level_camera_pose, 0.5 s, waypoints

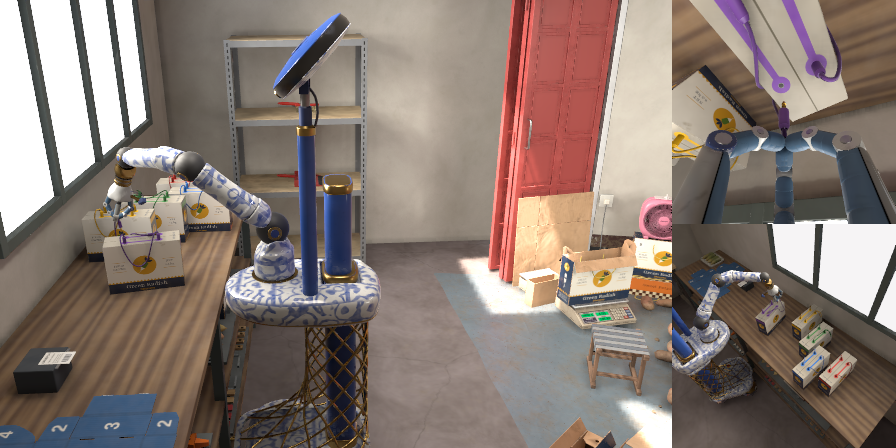R -816 774 2068, -32 94 10, -71 -17 -69, 0, tips 0 -8 133, 7 6 133, -6 4 132. Base. Camera 1039, 0 36 93, 100 1 0
R296694767468594510429483431000t500500500i500500500m500500500 B500500500

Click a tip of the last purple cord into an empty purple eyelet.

R298698767t500504497i495496496m503498497
